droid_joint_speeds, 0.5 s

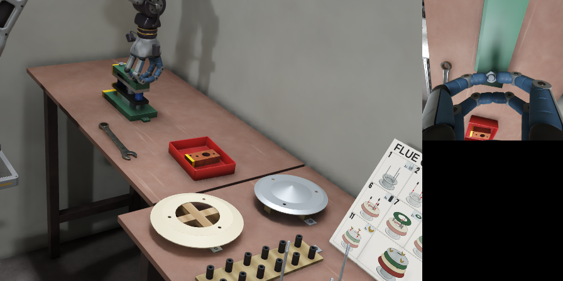R joints -4 25 99 1 56 -10, 846 41 978, 0 1 -100, 97 23 0, 13, tips 18 -16 130, 18 13 131, -18 5 127, -18 -6 127. Torso joints 359. Camera 25 -1434 1650, 54 71 -45, 83 -55 10

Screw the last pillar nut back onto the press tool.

[-0.01, -0.03, 0.05, -0.01, -0.02, 0.79, 1.00, 0.000, 0.000, 0.000, 0.000, 0.000, 0.000, 0.000, 0.000, 0.000, 0.000, 0.000, 0.000, 0.000]
